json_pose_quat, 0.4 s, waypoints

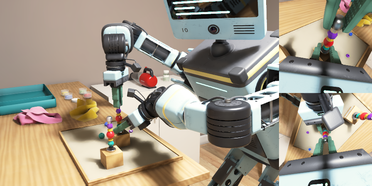R 501 -107 166, 0 1 -100, 71 70 0, 17. L 500 -105 71, 52 -62 -58, -77 -64 0, 29. Base. Camera 835 784 445, -41 -88 -25, -90 43 -3
{"right": {"position": [0.501, -0.107, 0.166], "rotation": [0.001, -0.384, -0.923, -0.002], "gripper": 0.017}, "left": {"position": [0.500, -0.105, 0.071], "rotation": [0.194, 0.805, -0.375, 0.416], "gripper": 0.029}, "base": [0.000, 0.000, 0.000]}

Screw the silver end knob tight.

{"right": {"position": [0.501, -0.107, 0.167], "rotation": [0.000, -0.743, -0.670, -0.001], "gripper": 0.027}, "left": {"rotation": [0.194, 0.806, -0.375, 0.416], "gripper": 0.020}}
